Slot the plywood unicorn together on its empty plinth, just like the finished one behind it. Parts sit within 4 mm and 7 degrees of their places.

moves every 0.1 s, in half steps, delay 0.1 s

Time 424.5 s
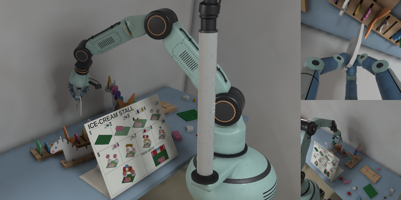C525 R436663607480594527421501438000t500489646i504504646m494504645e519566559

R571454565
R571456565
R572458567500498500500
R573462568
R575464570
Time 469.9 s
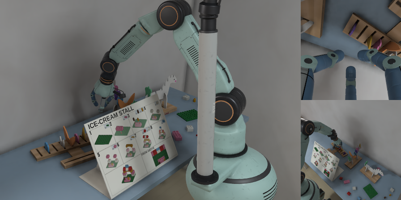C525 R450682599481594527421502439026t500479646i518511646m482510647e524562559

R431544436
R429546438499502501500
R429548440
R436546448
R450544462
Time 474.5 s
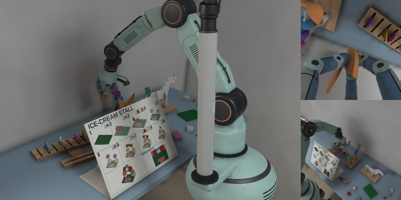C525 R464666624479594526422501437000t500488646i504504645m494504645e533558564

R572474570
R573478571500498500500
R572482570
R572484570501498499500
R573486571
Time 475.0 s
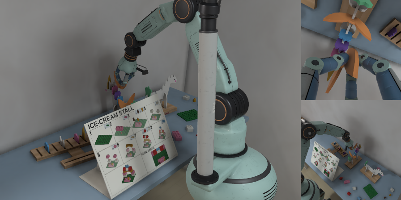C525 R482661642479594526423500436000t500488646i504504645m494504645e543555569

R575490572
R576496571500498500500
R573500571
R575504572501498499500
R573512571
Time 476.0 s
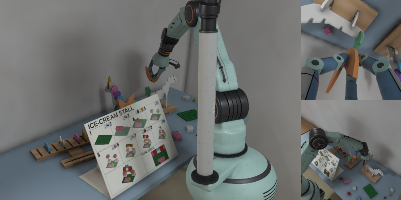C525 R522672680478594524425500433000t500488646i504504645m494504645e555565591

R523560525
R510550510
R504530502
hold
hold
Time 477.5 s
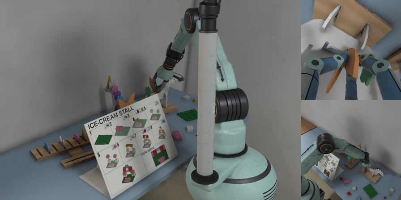C525 R524686682475593528427501432000t500488646i504504645m494504645e555572598

R500518500
R500516500
R500514500
hold
hold
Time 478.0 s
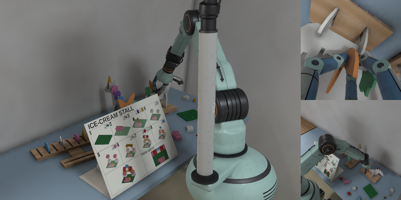C525 R524690682475593528427501432000t500488645i504504645m494504644e555574600

hold
Rt500521488i476485480m523486481
R499498499t500507497i491494495m509495495
Rt500499500i501500500m499500500
Rt500497500i502501500m497501500
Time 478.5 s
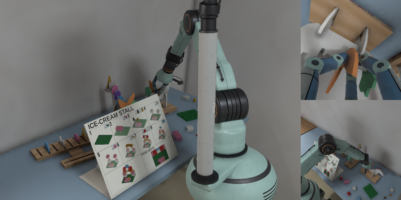C525 R524690682475593528427501432003t500487646i505505646m493505645e555574600

Rt500496499i504502499m496502499
Rt500491500i510505500m491505501
Rt500491500i511505500m491505501
Rt500497500i509504501
Rt500501500m496502501
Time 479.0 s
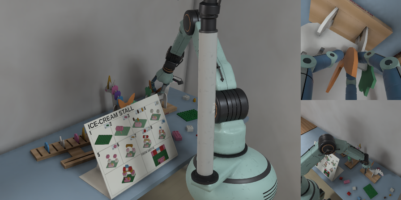C525 R524690682475593528427501432025t500477646i516510646m484510646e555574600

hold
hold
hold
R506476492
R512448483
R516426473
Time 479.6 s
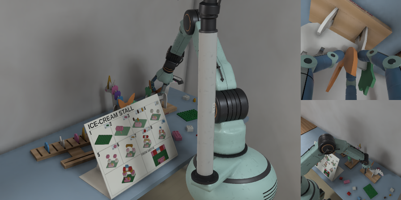C525 R525686681475593528427501432026t500479646i518511646m482511646e556570596

R515418464
R497420448
R476434434
R454454428499500499500
R439470425
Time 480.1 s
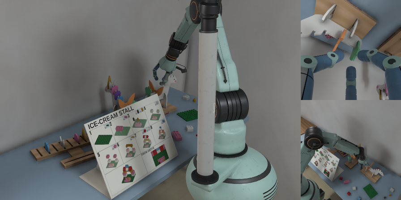C525 R522665666475593529427502432026t500479646i518511646m482511646e557556579

R432484423499502499500
R428494425
R424504426497502500500
R422510428
R424512432499502501500
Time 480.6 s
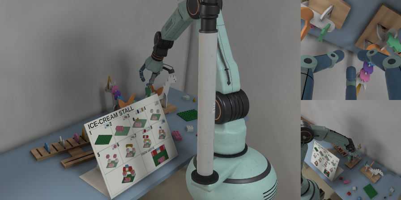C525 R502664645477593528425502433026t500479646i518511646m482511646e552551568

R424516432
R422518433497502500500
R422520436
R421524437499502499500
R421526437500504500500
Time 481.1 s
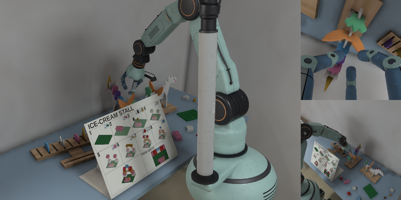C525 R481669627478594528424502435026t500479646i518511646m482511646e543553564

R421526437499504501500
R422526439
R422528439497502500500
R421530437
R422532439499502501500
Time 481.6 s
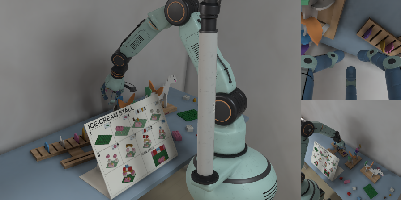C525 R461676611479594528423502437026t500479646i518511646m482511646e529559561

R422532442
R422534442500502500500
R422534442499502499500
R421536443499502501500
R421536443499502501500
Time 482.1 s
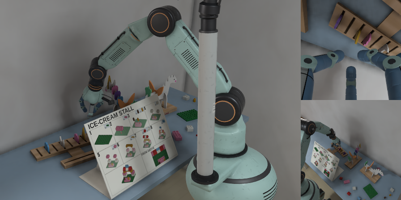C525 R440685595481594528421502438026t500479646i518511646m482511646e514570557

R419538442
R422538444499502501500
R422540444
R423540446
R423542449
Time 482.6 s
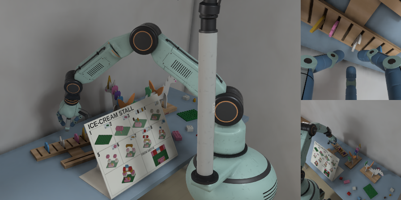C525 R418696579481594527420501440026t500479646i518511646m482511646e499587550

R429544455500500500500
R444542468
R462536481
R482520493
R494506497
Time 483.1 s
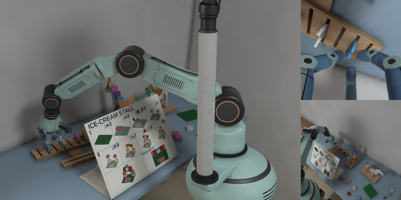C525 R403707570482594527420502440026t500479646i518511646m482511646e490604545

hold
hold
R497514506
R496530510
R493536510
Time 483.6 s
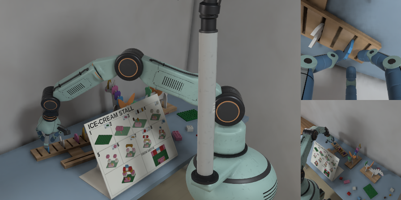C525 R403710571481594527420501440026t500479646i518511646m482511646e490606546

R493534510t500504500i497498500m504497500
R494524508
R497516506t500504500i496498500m504497500
Rt500504500i496498500m504497500
Rt500504500i496498500m504497500
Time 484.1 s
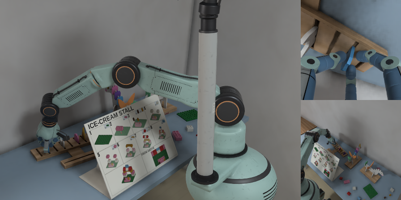C525 R401716572481594527420501440016t500484646i514509646m486508647e488612547

Rt500504500i496497500m505498500
Rt500504500i496497500m505498500
Rt500499500i496497500m500500499
Rt500504498i494496497m506495496
R500502500t500516491i482489487m519488486
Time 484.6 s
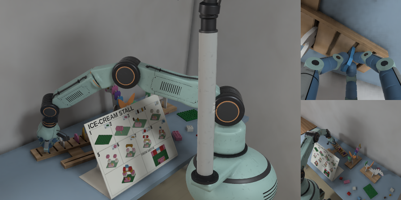C525 R402716572481594527420501440008t500486647i510506647m490506647e488612547

Rt500526484i473484476m529482476
R500498500t500528480i473483474m528482474
R500486500t500527482i472483474m528482473
R501472501
R512456510
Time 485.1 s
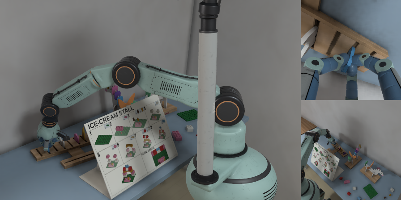C525 R402714572481594527420501440001t500489645i506505644m496505644e489610547

R524444522
R540436536
R555436549
R564438558500500500500
R568442562
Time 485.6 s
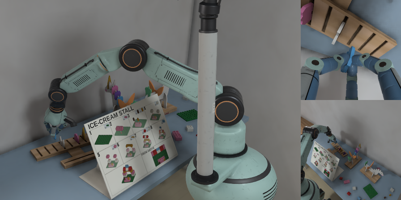C525 R413697583480594527420501440001t500489645i506505644m496505644e498590552

R571444565
R572448567500498500500
R572452564
R573454565
R573456568
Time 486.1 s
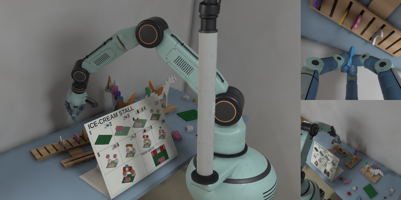C525 R433682601479594527421500439001t500489645i506505644m496505644e513572560

R572458567500498497500
R573460568
R575460567
R575462567500498500500
R575464570
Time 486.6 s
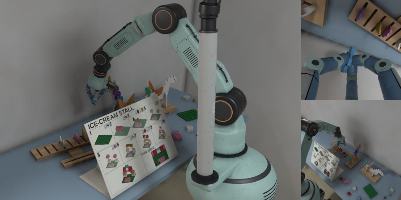C525 R453671620479594526422500437001t500489645i506505644m496505644e527562565

R576466571
R575468570
R575468570500498500500
R578470570
R579474571501498499500
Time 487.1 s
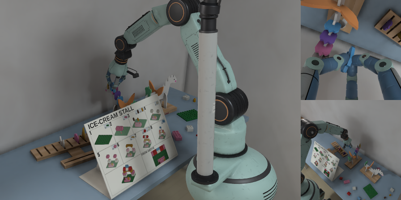C525 R472663638478594526423500436001t500489645i506505644m496505644e540557570

R576476571
R576478571501498499500
R578480572
R579484571500498500500
R580488573
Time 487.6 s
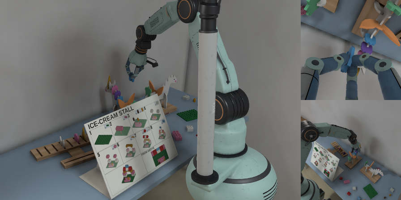C525 R496657659478594526424500435001t500489645i506505644m496505644e548556576

R579492574
R579496574
R578506572501498499500
R579514574
R575528570
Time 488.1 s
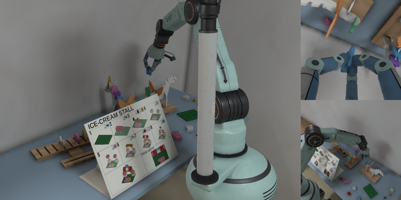C525 R517657680478594525425500434001t500489645i506505644m496505644e555562587

R571542565500500500500
R557562551
R539576538
R521570522
R511556509
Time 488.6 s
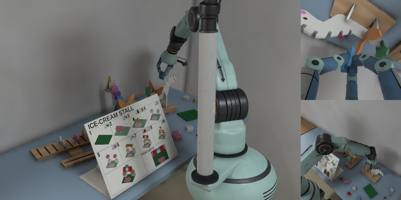C525 R531673692477594525425500434001t500489645i506505644m496505644e559573600

R503530500
R499508499
hold
hold
R499508501
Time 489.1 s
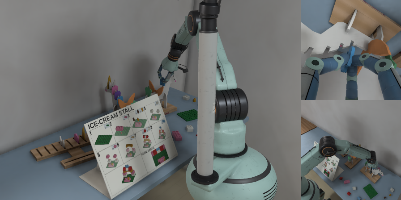C525 R531677692478594525425500434001t500489645i506505644m496505644e559575601

R498518504
R498518504
R499514501
R500514500
R501518499
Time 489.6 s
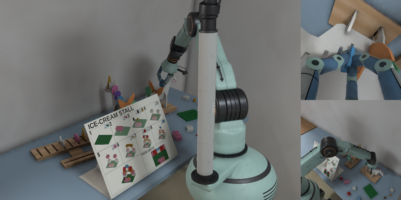C525 R531682693478594525425500434001t500489645i506505644m496505644e558577603

R500518500
R500518500
R500518500
R500518500
R500516500
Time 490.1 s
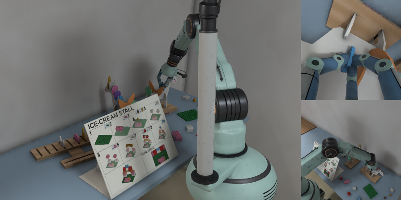C525 R531686693478594525425500434001t500489645i506505644m496505644e558579605

R500514500
hold
hold
hold
Rt500520488i478486482m522485482
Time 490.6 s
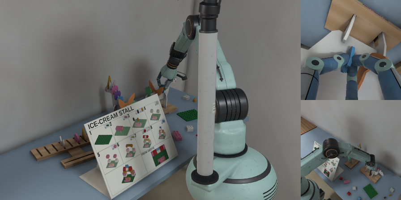C525 R531688693478594525425500434001t500489645i505505644m496505644e558580605

R499500499t500507497i492495495m508495495
Rt500499500i501500500m499500500
Rt500497500i502502500m497502500
Rt500497500i503502500
Rt500498499
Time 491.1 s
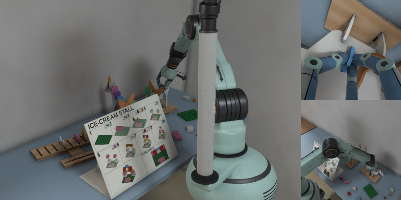C525 R531688693478594525425500434008t500485646i509507645m493507644e558580605

R500500500500498500500i501500500
hold
Ri501500500m497501500
Rt500500501i504501501m495502501
Rt500499501i505501501m494502502
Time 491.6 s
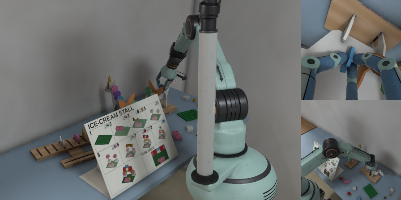C525 R531688692477594525426500433012t500484645i511507645m489508645e558580605

Ri504501501
R500496500t500499501
R504474493i501501501
R512448483
R511424471m499500501
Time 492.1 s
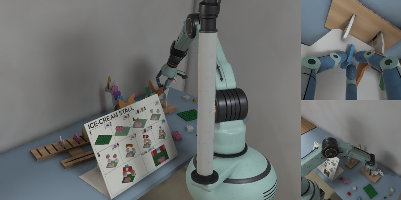C525 R532681690477594525426500433017t500483647i515509646m486509646e559576602

R504414458499500499500t500496500i504502500m495502500
R489418442499502499500m496502500
R472428430
R456448423499502499500
R445464417496502498500
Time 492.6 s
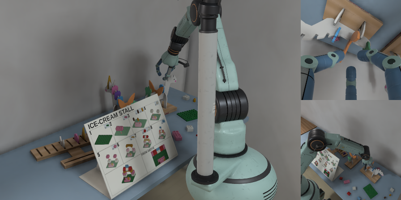C525 R526662672479594526424501435026t500479647i518511646m482511646e558559585

R435478415
R433490418497502497500
R430500421497502497500
R428506422496502498500
R427514423
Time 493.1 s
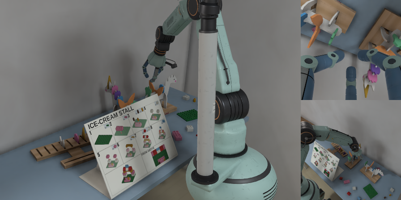C525 R509660652481595524423501436026t500479647i518511646m482511646e553552571

R424520423497502500500
R424524426497502497500
R425528430497502497500
R424534432497502500500
R424538432497502500500
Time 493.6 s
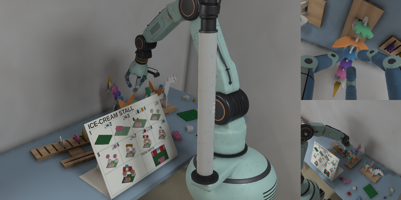C525 R486668630484596523422501438026t500479647i518511646m482511646e545553566

R427544435497502500500
R428548439497502500500
R428554442497502500500
R428558447497502500500
R430566450497502500500
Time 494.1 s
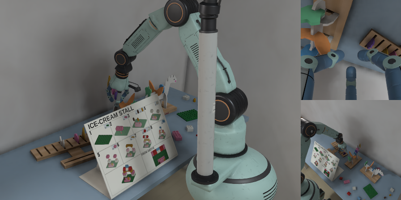C525 R466683614485597521421501439026t500479647i518511646m482511646e530560566

R434574457499502499500
R444578470
R454580481
R469572494499500501500
R482558501
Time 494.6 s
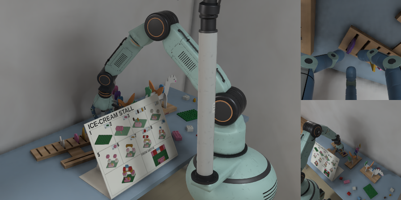C525 R454702608487597520420502440026t500479647i518511646m482511646e515575568

R493532504
hold
hold
hold
R494514506
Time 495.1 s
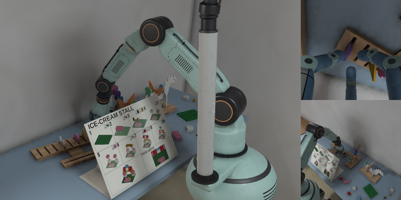C525 R453706608486597520420501440026t500479647i518511646m482511646e513578569

R491530511501500501500
R491538511
R494536508t500505500i496498500m503497500
R497530506
R498518504t500505500i496498500m504498500
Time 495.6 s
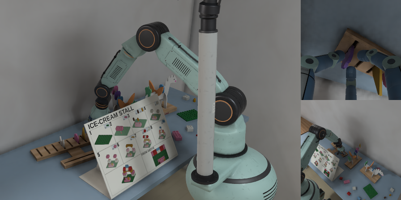C525 R452715611486597521420501440020t500483647i516509646m484509646e509585572

Rt500505500i496497500m504498500
R499502501t500505500i496497500m504498500
Rt500505500i496497500m504498500
Ri496498500m504498500
Rt500506497i492496496m507495496
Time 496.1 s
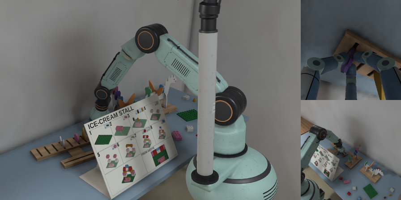C525 R452716611486597521420501440010t500488647i512507647m489507647e509586572

Rt500517490i480488486m519488486
R500498500t500526482i470482474m528482475
R500488500t500527480i472481473m527482474
R500474500t500522486i479485482m521485482
R500456500t500518489i483487485m518487486
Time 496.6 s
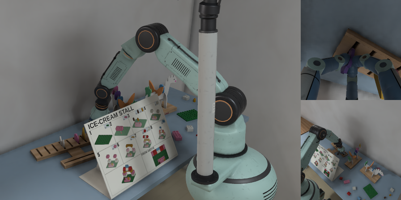C525 R451712611485597521420501440001t500490646i505506644m494506643e510584572

R503442500
R506422503
R510408507
R515400513t500520488i481485484m519486484
R521400519499498499500t500522486i478484481m522484481
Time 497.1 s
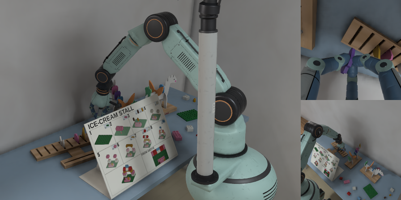C525 R454688613485597521420501440001t500490646i505506644m494506643e519571568

R526404527t500525483i475482477m525483477
R533408535t500526482i474482475m526482476
R543416542500498500500
R548422548t500524484i477483478m524483479
R555434555t500518489i483486486m518487486
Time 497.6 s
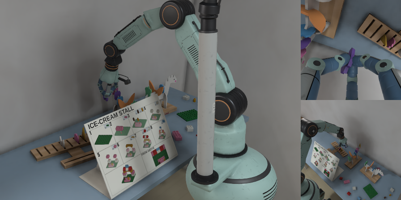C525 R465665624485597520421500438001t500490646i505506643m494506643e533559566

R561442564500498500500
R564454567
R568462568501498499500
R571472571500498497500
R570482574500498500500
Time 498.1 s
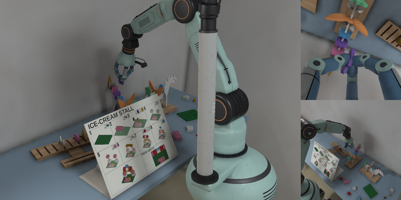C525 R483654643484597519423500437001t500490646i505506644m494506643e543555569

R572490575500498500500
R575496575501498499500
R573502574501498499500
R573508577500498500500
R572512575500498500500
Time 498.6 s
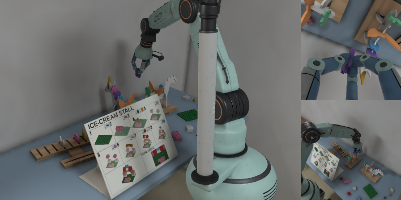C525 R503654664483597519424500435001t500490646i505506644m494506643e549558579

R572518572
R571522571501498499500
R570526574
R569528572
R569532569
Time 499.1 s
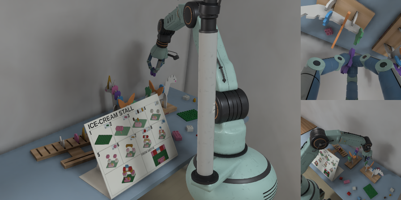C525 R523661684484597519425500434001t500490646i505506644m494506643e554567592

R565538565t500520487i481486483m519486484
R557540559500498500500t500519489i482486486m518487486
R541540543
R525536526
R511522512i482486485
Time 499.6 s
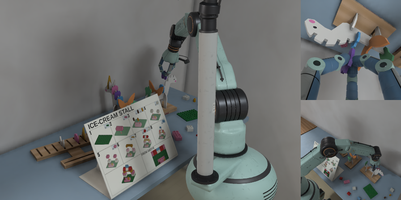C525 R534670696483597518426499433001t500490646i505506644m494506643e559578604

hold
hold
hold
R499508501503500497500
R500516503504500496500
